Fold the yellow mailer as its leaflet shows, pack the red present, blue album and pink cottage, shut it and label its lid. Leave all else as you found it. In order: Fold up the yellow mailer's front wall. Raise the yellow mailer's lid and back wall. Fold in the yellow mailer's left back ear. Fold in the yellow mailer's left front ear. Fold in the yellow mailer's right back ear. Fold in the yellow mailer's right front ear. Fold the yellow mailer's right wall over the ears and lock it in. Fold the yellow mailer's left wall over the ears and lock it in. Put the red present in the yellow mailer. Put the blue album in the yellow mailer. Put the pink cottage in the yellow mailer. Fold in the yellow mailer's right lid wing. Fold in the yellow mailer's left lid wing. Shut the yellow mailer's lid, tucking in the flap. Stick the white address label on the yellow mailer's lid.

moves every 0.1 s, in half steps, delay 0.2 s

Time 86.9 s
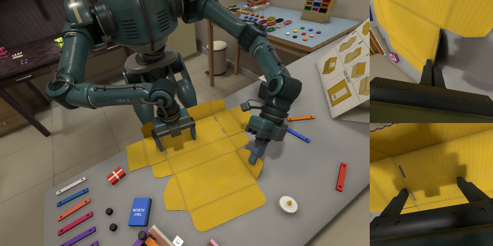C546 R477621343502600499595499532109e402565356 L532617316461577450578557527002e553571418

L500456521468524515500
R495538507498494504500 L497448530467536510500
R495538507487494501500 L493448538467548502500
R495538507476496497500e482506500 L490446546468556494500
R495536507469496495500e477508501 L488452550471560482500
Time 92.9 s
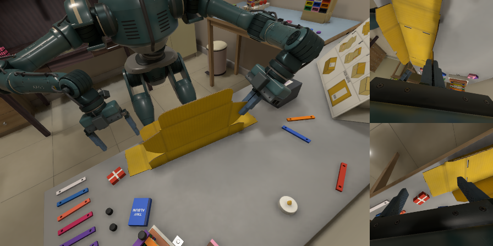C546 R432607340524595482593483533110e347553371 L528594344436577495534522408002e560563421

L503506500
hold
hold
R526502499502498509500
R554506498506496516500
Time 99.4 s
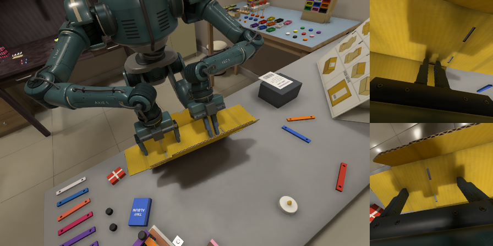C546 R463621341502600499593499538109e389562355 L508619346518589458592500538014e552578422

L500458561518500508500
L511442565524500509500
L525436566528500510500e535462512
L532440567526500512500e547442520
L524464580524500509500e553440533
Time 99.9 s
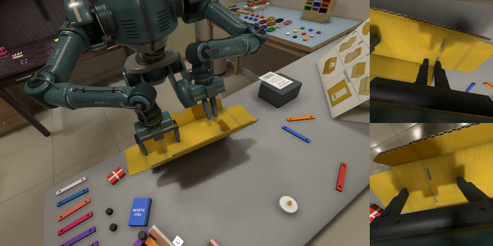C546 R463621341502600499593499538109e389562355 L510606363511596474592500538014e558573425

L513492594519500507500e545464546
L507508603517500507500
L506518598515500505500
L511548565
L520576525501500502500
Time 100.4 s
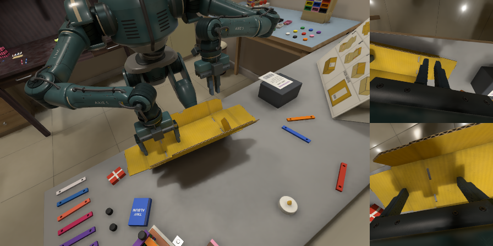C546 R463621341502600499593499538109e389562355 L513603389504599489592500538014e570565438

L523578493499500498500
L523562469499500498500
L522536449
L520512440501500502500
L512502434505500503500
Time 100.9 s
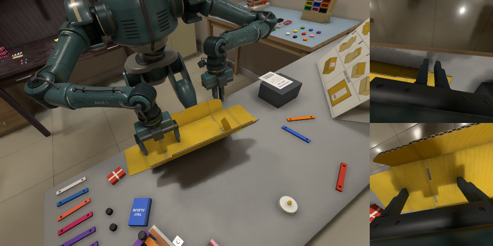C546 R463621341502600499593499538109e389562355 L519619386504599489592500538014e570571444

L502502432508500503500
L488502434511500504500
L474502440512498505500e462496435
L460502448514500507500
L452502457512500505500
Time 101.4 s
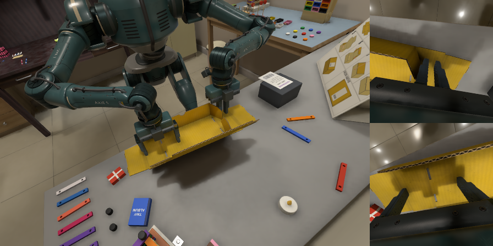C546 R463621341502600499593499538109e389561355 L517619370501600498592500539014e563571430

L442502473508500503500
L438502493504500502500
L445504510
L456504520
L473504515
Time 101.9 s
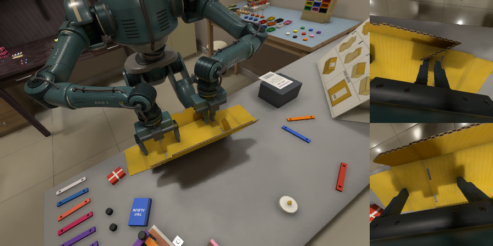C546 R463621341502600499593499538109e389561355 L503619365498600504592500538014e553572419

hold
hold
hold
L507492478499500498540
L511476461495502497540
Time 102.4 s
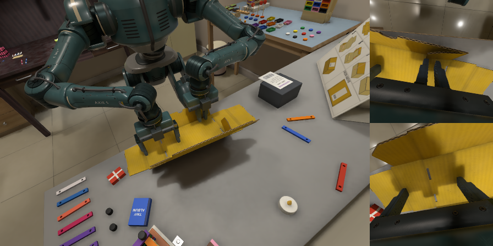C546 R463621341502600499593499538109e389561355 L499619367498600504592500538014e552573419

L514450458493510498540
L514430464496522498540
L513430475499544498540
L511442485500566500540e514444488
L515462492501576502540e520442496
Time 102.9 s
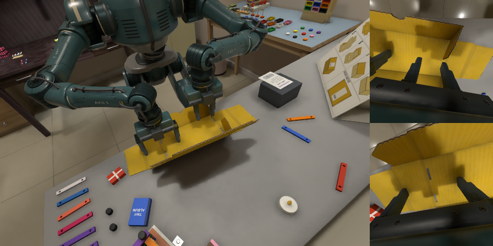C546 R463621341502600499593499538109e389561355 L502605359501600500598500520051e551565414

L517478498500578500540e515464502
L517488501500578500540e515480508
L518492503502580499532
L523496502502580499500
L525500502500580500500
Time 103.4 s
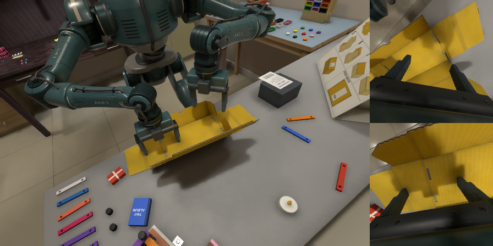C546 R463621341502600499593499538109e389562355 L507597359500600499582499442101e556555414

L528504502500578500500
L531506502502568499500
L520506499502542499500
L507504496
hold
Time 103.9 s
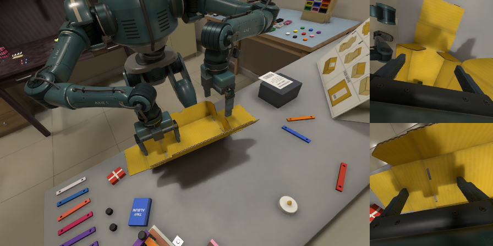C546 R463621341502600499593499538109e389562355 L513597360500600500539499408110e560554418

hold
hold
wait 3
L506518489505500503493
L510534484512500505500
L508540488518500508500
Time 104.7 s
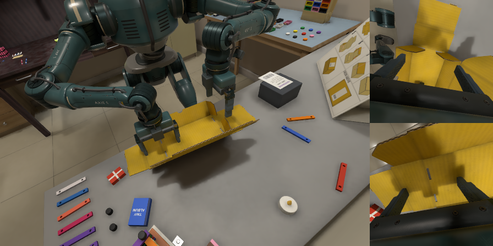C546 R463621341502600499593499538109e389562355 L514598360500600501539501408107e559554418

L502534496518500508500
L493522514512500505500
L488516529
L488522529496500498500
L493524517488500495500
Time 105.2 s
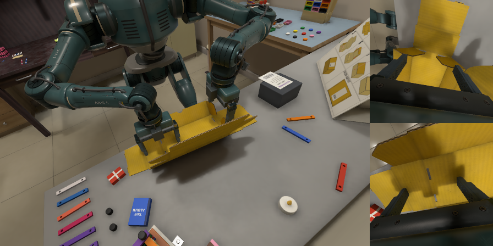C546 R463621341502600499593499538109e389562355 L513604362495599512538513408103e558558417

L498520507490500495500e512500514
hold
hold
hold
L503514495504500502460
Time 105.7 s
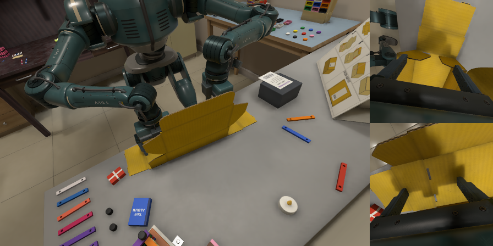C546 R463621341502600499593499538109e389562355 L512606364498600504539504408103e560558420

L505514490504500502460
L506516489503500500460
L506516489503500500460
L505516490502500499460
L505516490499500498466
L505514490499500498500
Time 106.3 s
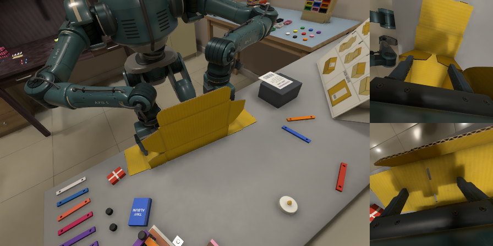C546 R463621341502600499593499538109e389562355 L513607362498600505538505408070e559558419

L505512490496500498500
L502512493496500498500
L502514496496500498500
L500520497
L498528501
